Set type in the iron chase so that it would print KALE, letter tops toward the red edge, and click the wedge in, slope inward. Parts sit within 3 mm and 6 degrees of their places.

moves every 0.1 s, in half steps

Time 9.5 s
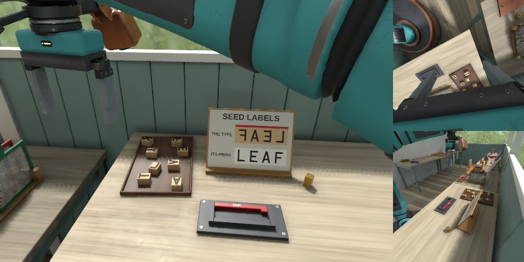C528 R446543344500600500405500533110

R502498496
R503498499
R504498502500500500496
R507498513503498499500
R515498527505496498495
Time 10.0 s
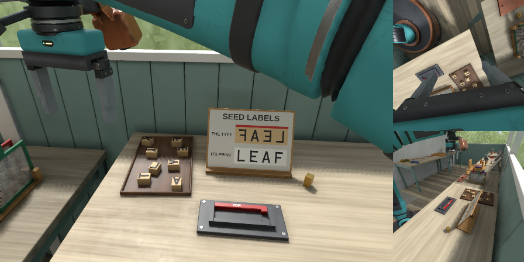C528 R447543345500600500405500532106

R524500547508492498500
R536504568511490497493
R543514585514488496500
R548528599516486495493
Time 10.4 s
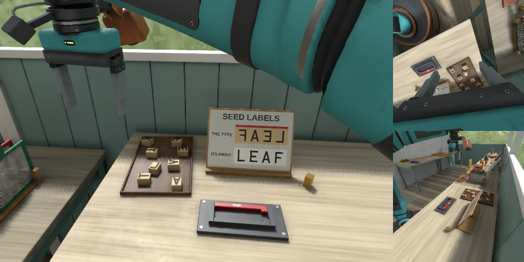C528 R451545355501600505404500528094

R552548606518486496500
R552568608518486496493
R554588609518486496500
R554602609518486496493
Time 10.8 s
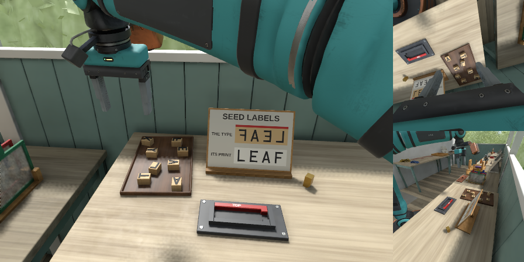C528 R459555373503599514402500520080

R554612609520484497500
R552618608520484497493
R554620609520484497500
R554622609520484497493
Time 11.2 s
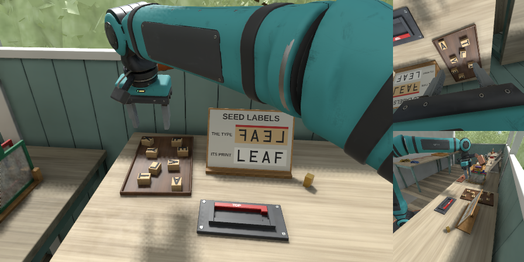C528 R468574391503597524401500511066

R554620609519486499500
R552616608521486500494
R552608606521486500500
R549596602519486499500
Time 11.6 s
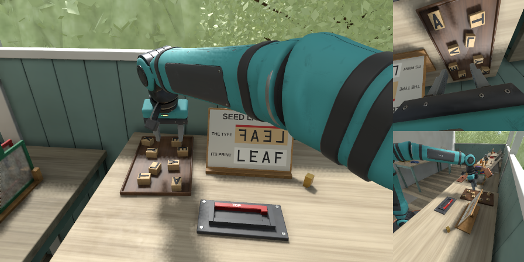C528 R476594410501594534400500502053

R543576587516488500500
R534558571513490500500
R526536548511492501500
R517518527506496501497
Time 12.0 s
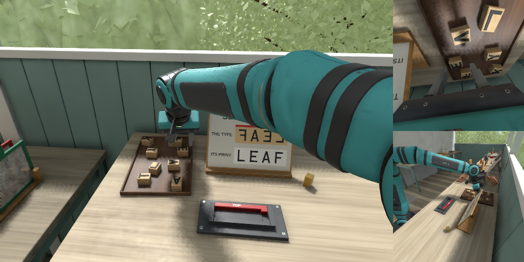C528 R482605423498591541400500496053

R508508514504498500500
hold
hold
hold
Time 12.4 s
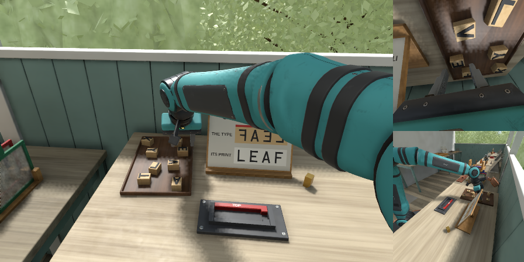C528 R483606425498591542400500495050

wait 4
R502494496
R503494495
hold
hold
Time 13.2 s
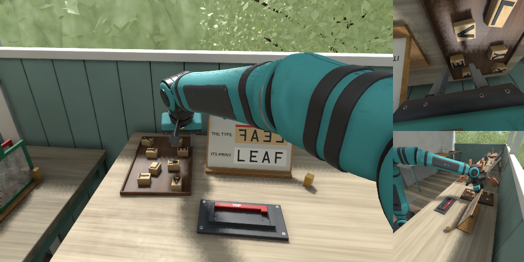C528 R483606425498591542400500495050

R501496498
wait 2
R500506500
R499516502
R500524504
R500524504
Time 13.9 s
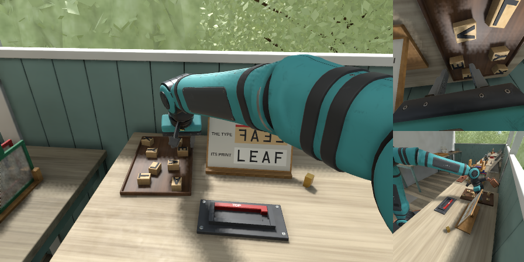C528 R483608425498591542400500495050

R501520503
R502514501
hold
hold
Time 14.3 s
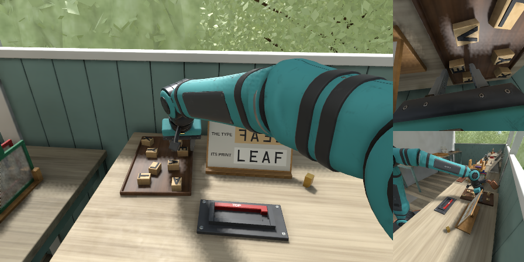C528 R483612426498591542400500495050

R501498498
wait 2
R501498498500500500460
R501496498500500500460
R501496498500500500460
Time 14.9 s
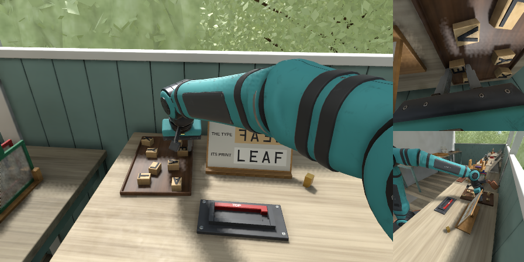C528 R483612426498591542400500495033

R502496496500500500490
R502490496500500500490
R502476496500500500490
R501444498
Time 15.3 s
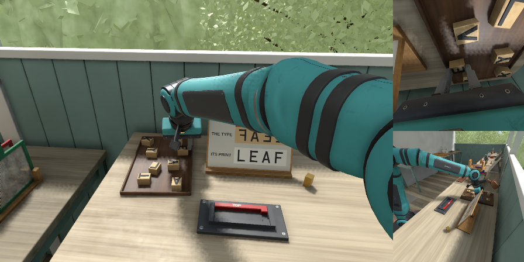C528 R483610426498591542400500495033

R499406497
R500386496500502500500
R500392491500504500500
R501420482500512500500
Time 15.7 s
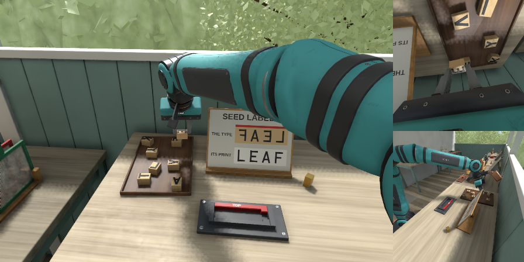C528 R483593426499591542400500496033

R499454465500522500500
R502478442502540501500
R509490413500556500500
R517494393500570500500
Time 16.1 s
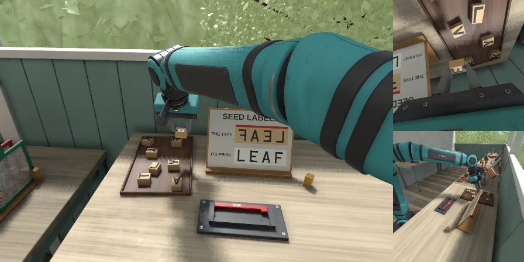C528 R483590416508591542402499520033

R526498382500578500500
R535498378501584498500
R544498378499586497500
R549498376498588499500
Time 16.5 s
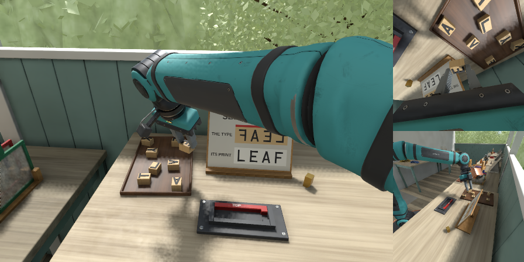C528 R489590396526590534422499562033

R553498378498588499500
R557498379498588499500
R558500381496588498500
R559512384496586498500
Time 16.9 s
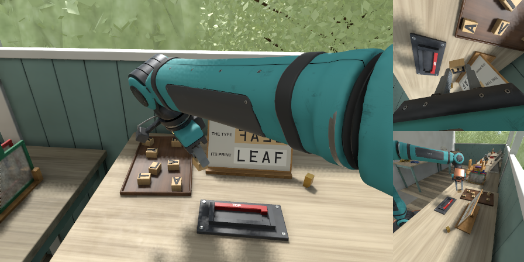C528 R498590377539590518462498592033

R559532388496582500500
R555554400497574501500
R547570418497562501500
R534570441498544499500
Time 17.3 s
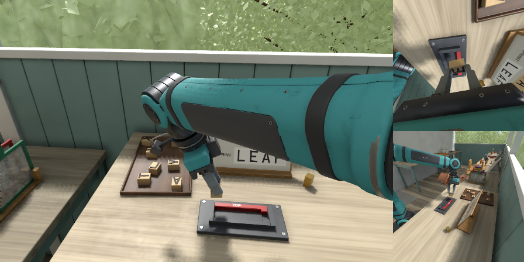C528 R507599362542591501501499600033

R521556461498528499500
R512536479498514499500
hold
hold
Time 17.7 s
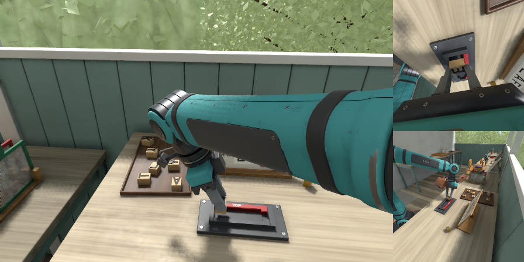C528 R509605359542590496510500599033

hold
hold
R501506498
R501514498
R501522498
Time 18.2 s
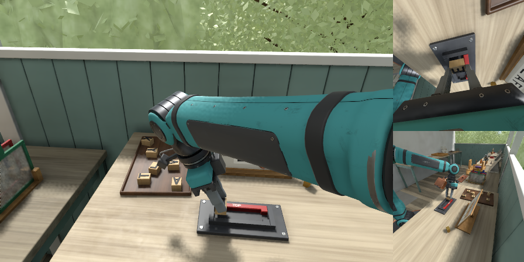C528 R509606358542590496510500599033

R501524498
R502520496
R502516496
hold
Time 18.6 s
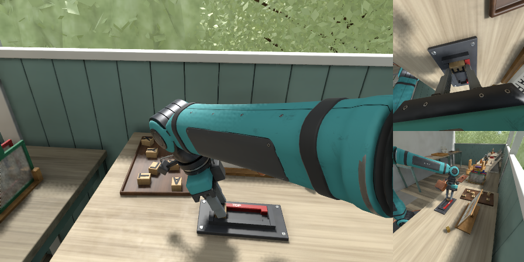C528 R509610358542590496510500599033

R501504498
hold
hold
R501500498500500500510
R501500498500500500509
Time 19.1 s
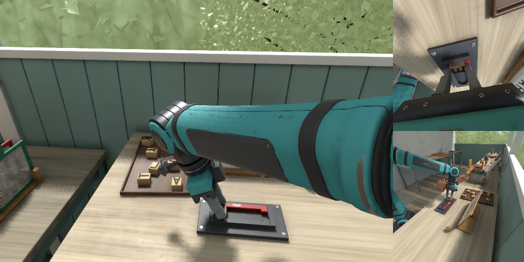C528 R509611358543590496510500599033

hold
hold
R501492498
R501486498
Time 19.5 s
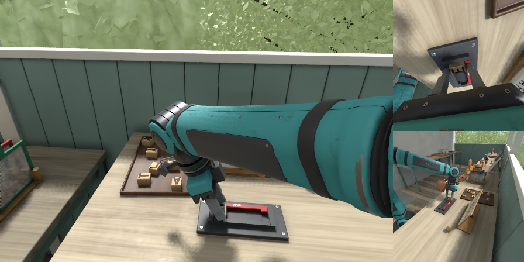C528 R509611359543590496510500599042

R501470498
R499448497
R497436501502492501500
R492438507502482501500
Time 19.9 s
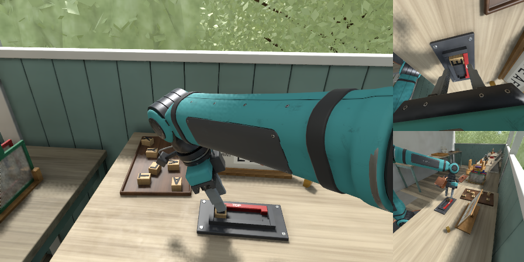C528 R508603359542591497508500600042

R482456515500466500500
R472474526500448500500
R466488534500432500500
R461494538500422500500
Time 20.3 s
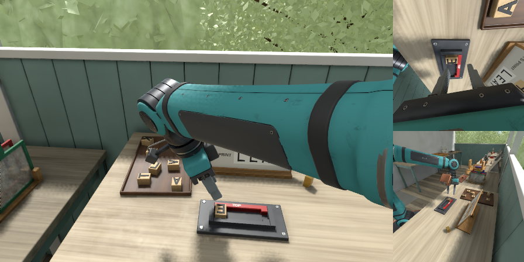C528 R504599363541591509478500598042

R459496541502416501500
R456498542502414501500
R455498544502412501500
R454498543502412501500
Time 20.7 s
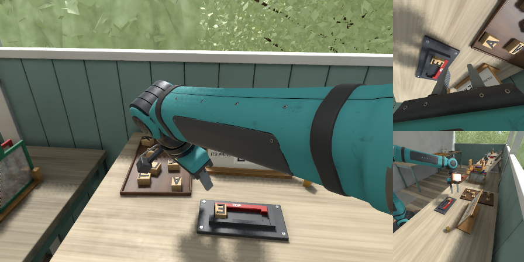C528 R496599371533591527435501576042

R455498544502412501500
R456496542501414503500
R456496542501414503500
R455496544501414503500
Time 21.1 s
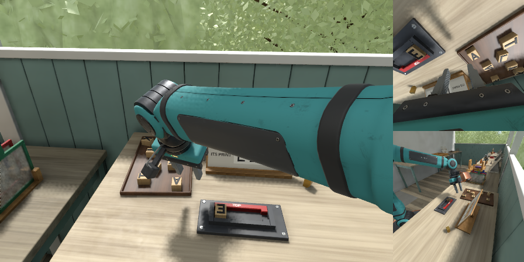C528 R489599378516591538407501536042

R455496544504412502500
R455498544504412502500
R455496544501412503500
R455496544501412503500
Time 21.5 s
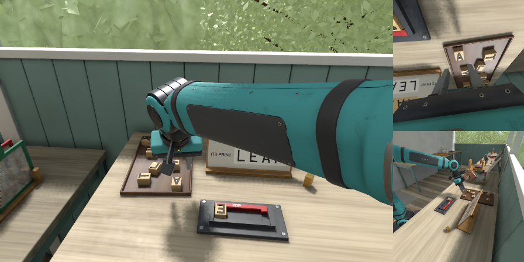C528 R481599385495591541401501486042

R455496544501414503500
R455496544501414503500
R455498544501414503500
R455498544501412503500
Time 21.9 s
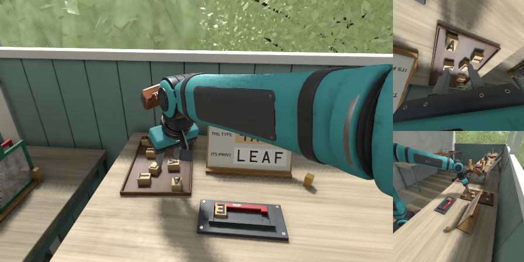C528 R474599393476591533420501441042

R457504545501414503500
R458514543501416503500
R460526540499424502500
R467534532499434502500
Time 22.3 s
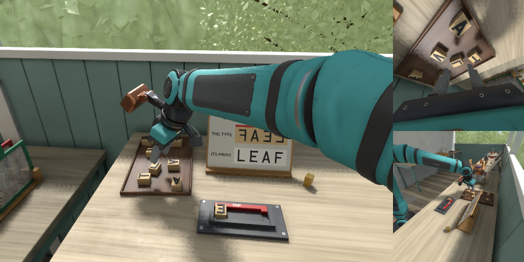C528 R466602400464591519455500411042

R476534523499452502500
R486526513501470503500
R493516505500484500500
hold
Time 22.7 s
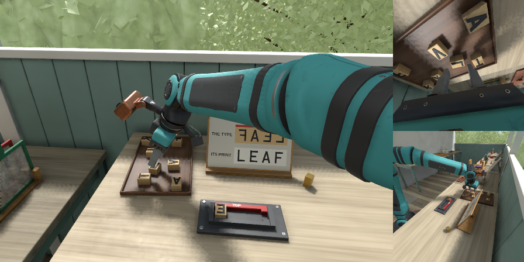C528 R464606403460591512472500404042

R498500499500498500500
hold
R501496498
hold
R501498498
R501504498
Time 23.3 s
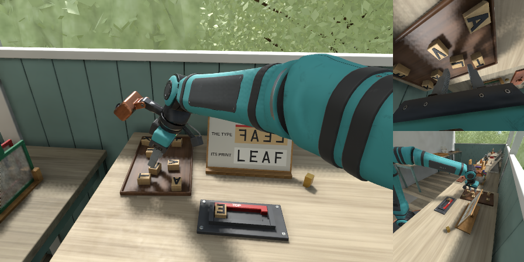C528 R464607403460591512472500404042

R498512499
R496520498
R496524500
R496520498
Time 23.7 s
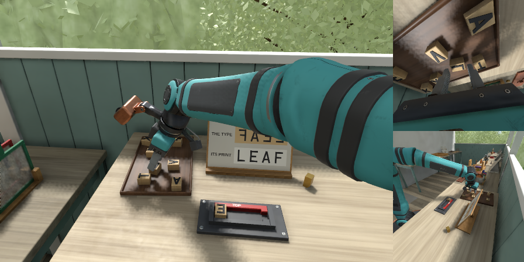C528 R463610403460591511472500404042

R496514498
hold
hold
R501498498
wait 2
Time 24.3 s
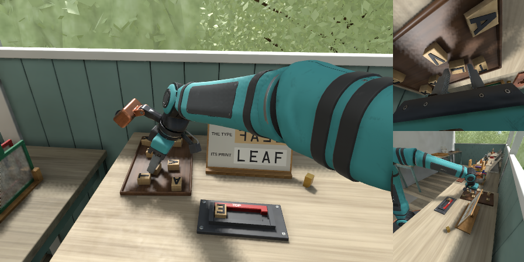C528 R463612403460591512472500404042

R501496498500500500460
R501496498500500500460
R501496498500500500466
hold
R501494498
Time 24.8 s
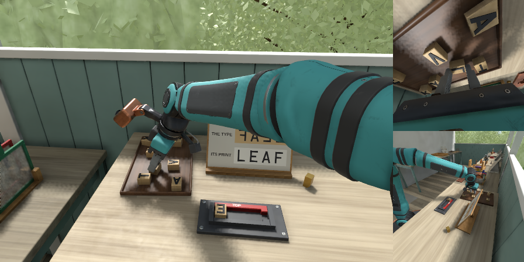C528 R463612403460591511472500404033

R502486496
R502468496
R502448496
R509438491
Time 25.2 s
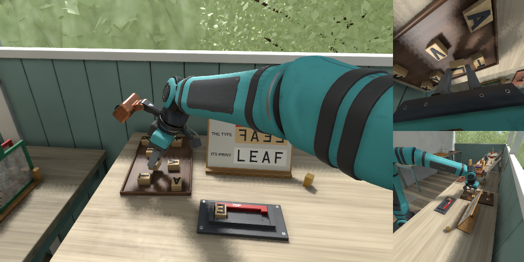C528 R463607403460591511472500404033

R519440481500498500500
R542454461500496500500
R569472437500492500500
R594486415500490500500
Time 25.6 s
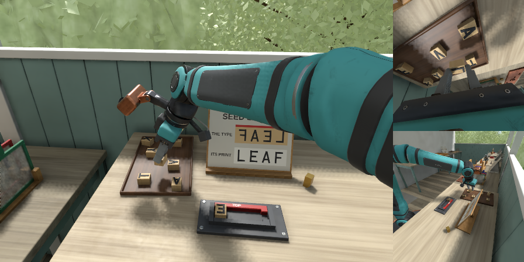C528 R470600397460591511475500403033

R614494396500488500500
R624498385500488500500
R629498381500488500500
R629502381499488497500
